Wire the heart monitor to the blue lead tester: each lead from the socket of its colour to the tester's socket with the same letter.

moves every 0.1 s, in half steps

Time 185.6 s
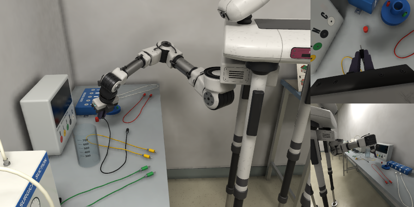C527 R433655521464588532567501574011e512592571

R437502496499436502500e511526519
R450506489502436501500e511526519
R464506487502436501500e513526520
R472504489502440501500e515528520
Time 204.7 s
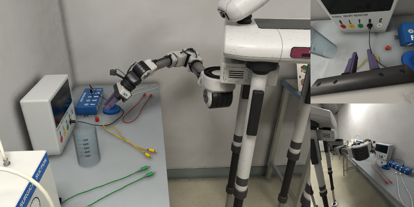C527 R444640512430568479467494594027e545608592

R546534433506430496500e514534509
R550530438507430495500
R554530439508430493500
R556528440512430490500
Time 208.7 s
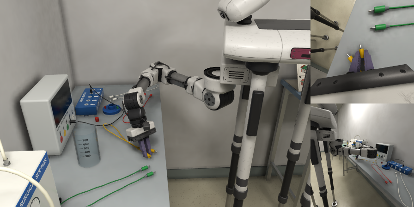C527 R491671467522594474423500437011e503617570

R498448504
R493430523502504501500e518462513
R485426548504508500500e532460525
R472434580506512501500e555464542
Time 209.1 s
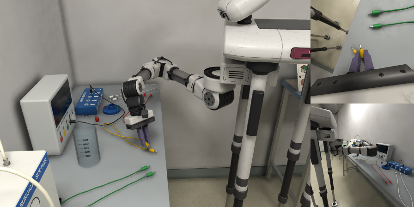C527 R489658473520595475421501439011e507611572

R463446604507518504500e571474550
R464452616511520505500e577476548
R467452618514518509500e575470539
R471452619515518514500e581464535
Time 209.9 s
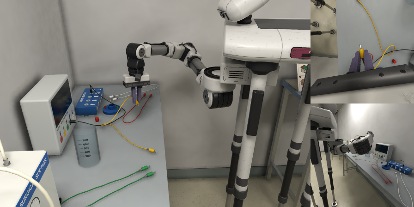C527 R477635523493600495407492463011e543597589

R492446627534520535500e595472511
R480450628540520537500e582474504
R466454626544518537500e565474498
R441464620547514536500e534478494
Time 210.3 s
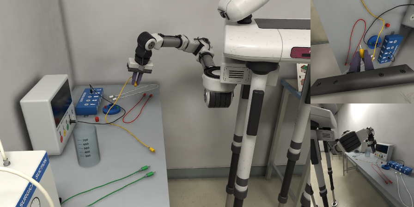C527 R473624551468592525407476472011e561592590

R418474609550510533500e502478492
R395488591548504530500e471480490
R384500575545498526500e443510499
R382512569543490521500e437540507
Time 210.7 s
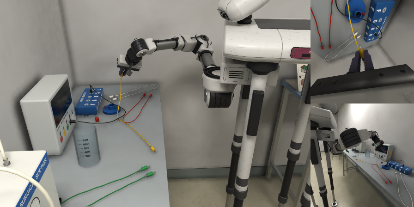C527 R452621572452569554412467465011e556590589

R384524570541484516500e446540505
R389532573538476509500e464536505
R397540574536468504500e481534506
R406550579534460499500e496536509
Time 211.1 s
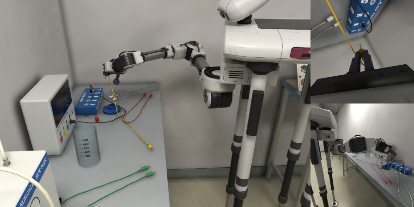C527 R429627588438548562422474443011e548597590

R412556580531456495500
R420558577529454494500
R427558571529454494500
R439556557524464496500
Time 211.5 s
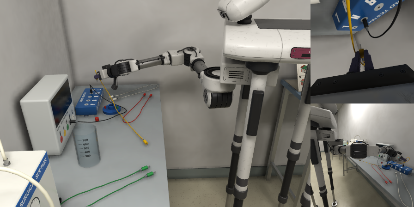C527 R412638606422538549445493417011e547606592

R451554541518474500500
R464548525509484500500
R474540512
R487522500500498500500
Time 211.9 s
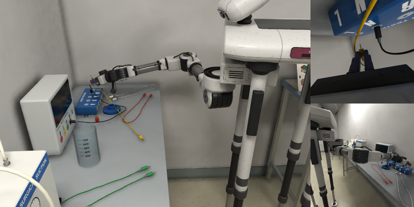C527 R404647613416535542455500411011e543613592

hold
R500502500
hold
hold
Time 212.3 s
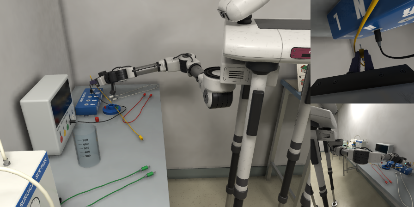C527 R404649612416534542456500410011e543614592

hold
R501502498
R502506496
R502510496
R501512498
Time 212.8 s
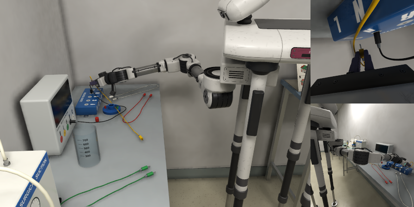C527 R404650612416535542455500410011e543615592

R500512500
R500510500
R500510500
R500512500
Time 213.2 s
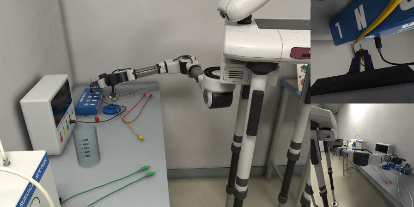C527 R404652612416535542456500410011e543616592

R500512500
R500512500
R500512500
R500512500
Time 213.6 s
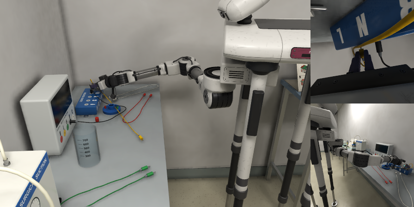C527 R404654612416534542456500410011e543619592

R500514500
R500516500
R500518500
R499522502
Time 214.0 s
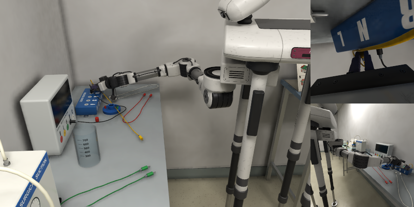C527 R404656612416533542456500410011e543620592

R499524502
R499526502
R499528502
R499530502
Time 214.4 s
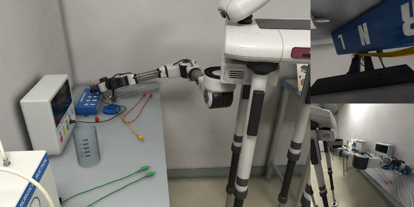C527 R404657612415532542456501410011e543622592

R499536502
R497506501499500497500
R499506502497500496500
hold
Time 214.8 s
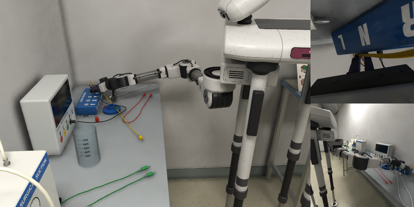C527 R404657612415532542456501410011e543622592

hold
hold
hold
R499500502497502496500
R499496502
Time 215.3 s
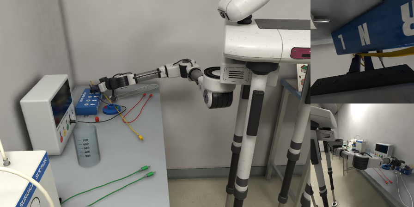C527 R404657612416534542456500410011e543621592

hold
hold
R500496500500500500513
hold
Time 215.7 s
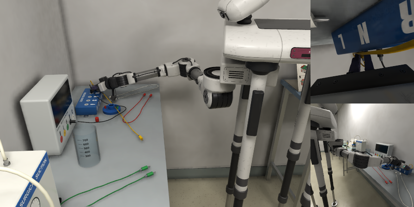C527 R404657612416535542455500411011e542620592

hold
R500496500
hold
hold
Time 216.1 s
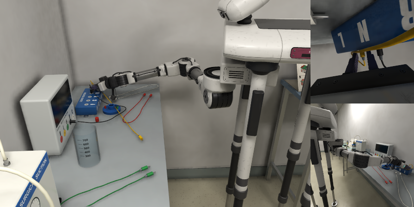C527 R404656612416535542455500411024e542619592

R512496495
R529488485
R549480468495502496500
R561476447489508486500
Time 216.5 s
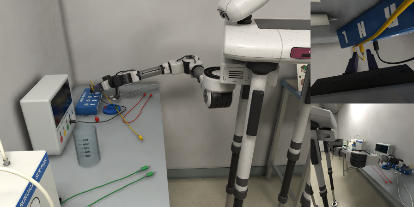C527 R412653607418538542454499411024e548617593

R565480430481514475510
R566488414470518465500
R566494401464520460500
R569498389458520458500
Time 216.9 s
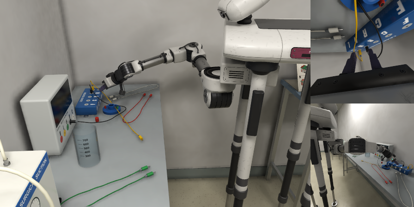C527 R426650588436565541441493419034e550599591

R571504381458520459500e479472488
R572508379457518461500e479502497
R570514378457518466500e479510498
R568516378458516468500e479504497
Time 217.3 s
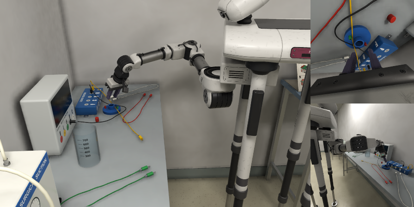C527 R442652563461589524428487431034e546596589

R569518376457514470500e481508498
R569520376456512467500e480514499
R571518377455510465500e476522499
R573516378456510463500e473530500
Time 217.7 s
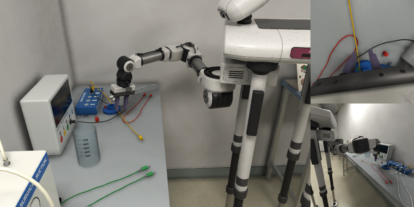C527 R457655537485599496419485443034e542598589

R575514378456510458500e472538502
R574512385457508457500e468540498
R566508396459508460500e475546501
R557504414465508463500e478544500
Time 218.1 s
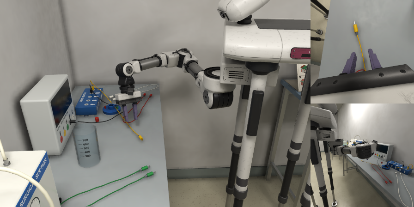C527 R472658514512594467413494452034e536606589

R544502432472506471500e484540501
R533502450477504478500e486532497
R522502468486502484500
R509500486
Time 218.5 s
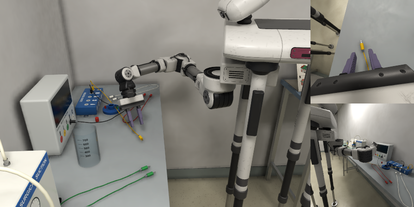C527 R478658505524586455411501454034e534613589

hold
hold
hold
R503518495501500503500
R508534488
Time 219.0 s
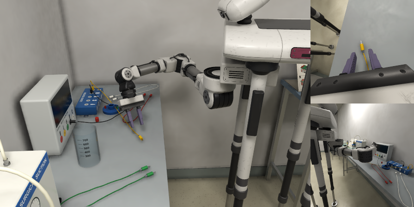C527 R478659504524586455411501454034e533614589

R510540485501500503500
R508538484501500503500e501510503
R507534486
R506528487
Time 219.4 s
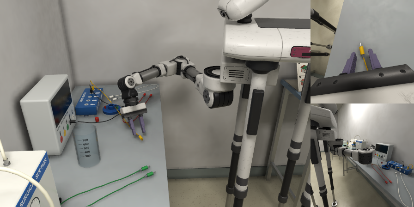C527 R480667501523587455411500454034e533617589

R505520489
R504512493
hold
R500502500
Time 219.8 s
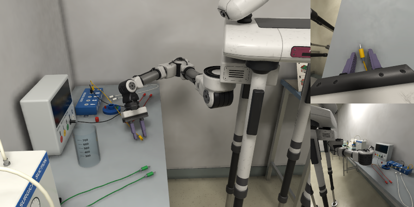C527 R481671499523587455411500454034e532618589

R500500500500500500466
hold
hold
hold
hold
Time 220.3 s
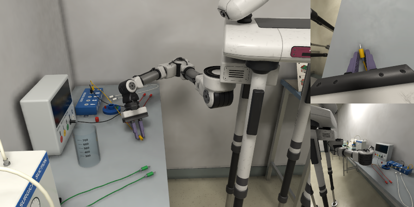C527 R481671499523587455411500454013e532619589

hold
hold
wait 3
R500476500
R498452499499502502500e504472500
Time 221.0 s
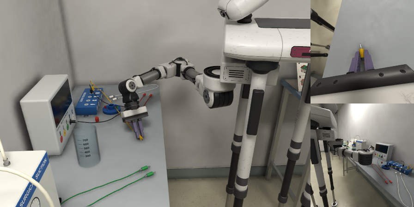C527 R481669499523586455411500454011e532618589

R486438497497516510500
R471436495494532517500
R457450492493546523500e543474512
R445468493492556530500e547472509
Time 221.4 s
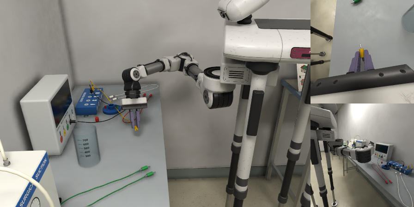C527 R475656498502587450404488475011e539611591

R440474495494560530500e545466508
R439470497495560529500e533450501
R437460496492560525500e521442494
R436450495486558520500e508442488
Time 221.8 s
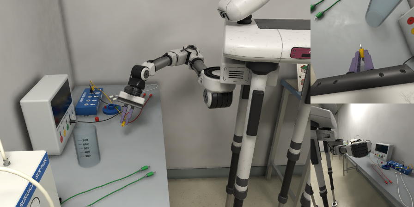C527 R462649497463581454407468519011e545601591

R429434494477556511500e494450486
R425424495468556507500e485464486
R420438499462556504500e478474485
R418464504461554499500e469484485
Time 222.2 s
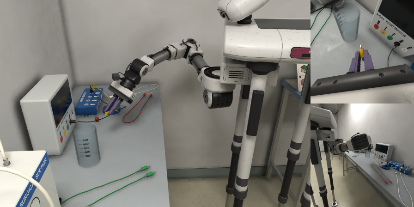C527 R446635496440569459426472561011e542592587

R414508512464554491500
R413546520468554484500
R418570518473554478500
R427578509477554469500
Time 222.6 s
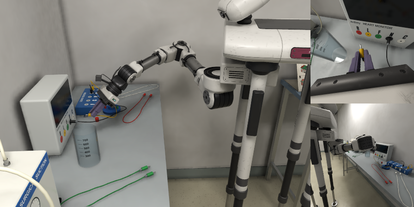C527 R428642499433567468455497589011e529596584

R444568491483552463500e408508451
R461552479488546461500
R466540474491538464500
R463536475493528470500
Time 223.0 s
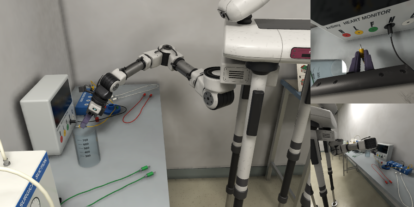C527 R417654496444581482489515598011e511597573

R464528482495514482500
R469518490
R482508496498502499500
hold
